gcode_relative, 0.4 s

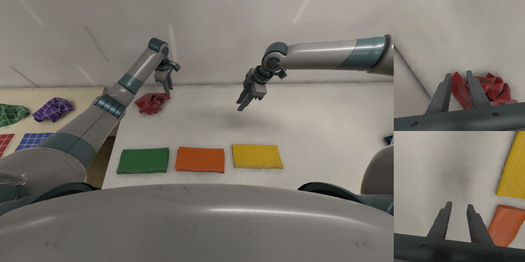R 552 -215 1003, 1 17 -98, -100 1 -1, 34. L 726 166 925, 3 0 -100, -95 31 -3, 33. Base. Head 0 62. Camera 121 -1 1548, 47 0 -88, 0 -100 0

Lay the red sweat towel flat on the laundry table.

T2 G91 G1 X12.1 Y5.8 Z-13.5 A-0.3 B0.6 C13.8 S32.5
